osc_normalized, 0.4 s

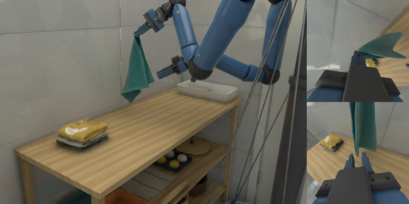R 491 70 228, 72 52 -46, 60 -80 3, 25. L 591 117 413, 70 36 -62, -55 -29 -79, 3. Base. Camera -256 1173 526, 55 -78 -31, -81 -58 2

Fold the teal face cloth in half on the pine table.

[0.084, 0.071, -0.051, 0.000, 0.000, 0.000, 0.47, 0.000, 0.000, 0.000, 0.000, 0.000, 0.000, 0.99, 0.000, 0.000, 0.000]
